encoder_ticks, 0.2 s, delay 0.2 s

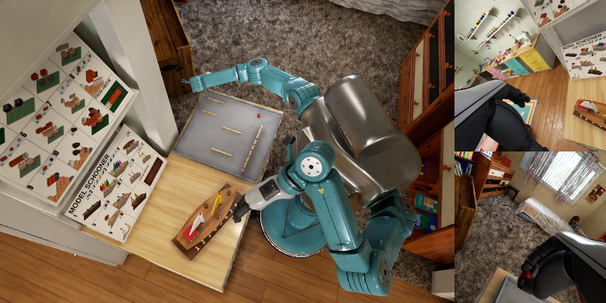R joints 8 69 -5 71 31 -102 130, 267 -736 92, -3 -20 -98, -81 -58 14, 10, tips 15 34 124, 22 59 126, 4 60 125. L joints 128 18 -62 89 82 -115 68, 448 71 571, 0 0 -100, -100 0 0, 96, tips 15 12 123, 21 -106 124, 4 -106 125. Torso joints 302. Base. Camera 610 233 1273, -20 -42 -88, -90 44 0
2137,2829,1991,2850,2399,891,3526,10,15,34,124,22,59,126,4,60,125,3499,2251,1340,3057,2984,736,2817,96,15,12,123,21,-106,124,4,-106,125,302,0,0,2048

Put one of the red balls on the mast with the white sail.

2123,2852,1993,2866,2426,883,3532,0,16,43,121,21,51,123,4,57,124,3497,2252,1340,3059,2984,736,2818,96,15,12,123,21,-106,124,4,-106,125,302,0,0,2048
